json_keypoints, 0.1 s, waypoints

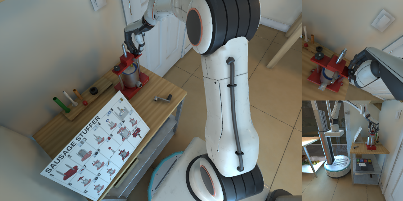R 687 -307 1006, -1 8 -100, 100 -4 -1, 20, tips 16 47 175, 34 87 177, 8 89 177, -15 61 79, -31 60 72. Base. Camera 162 152 1614, 36 -37 -86, -77 -63 -5
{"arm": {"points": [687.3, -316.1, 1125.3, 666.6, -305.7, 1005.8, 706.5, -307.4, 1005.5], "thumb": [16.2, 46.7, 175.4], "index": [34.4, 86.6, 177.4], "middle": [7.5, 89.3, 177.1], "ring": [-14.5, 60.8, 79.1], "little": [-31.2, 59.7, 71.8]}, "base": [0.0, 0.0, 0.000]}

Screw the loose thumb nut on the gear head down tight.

{"arm": {"points": [687.1, -316.1, 1125.5, 674.9, -306.3, 1005.8, 699.7, -309.1, 1005.7], "thumb": [31.6, 86.4, 158.5], "index": [29.7, 67.5, 170.4], "middle": [7.2, 68.9, 167.6], "ring": [-14.6, 61.7, 79.0], "little": [-30.6, 59.6, 71.8]}, "base": [0.0, -0.1, 0.000]}
